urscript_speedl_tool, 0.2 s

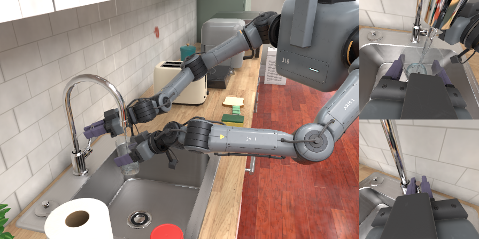R -329 496 928, -94 29 -16, -21 -17 96, 16. L -185 527 826, -80 50 34, 39 0 92, 73. Base. Camera 624, -1 44 90, 100 3 0

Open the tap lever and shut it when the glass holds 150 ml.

speedl(in_tool([0.000, 0.000, 0.000, 0.00, 0.00, 0.00]), a=5) # right
rq_move(255) # right
speedl(in_tool([0.000, 0.000, 0.000, 0.00, 0.00, 0.00]), a=5) # left
rq_move(83) # left
set_base([0.000, 0.000, 0.00])
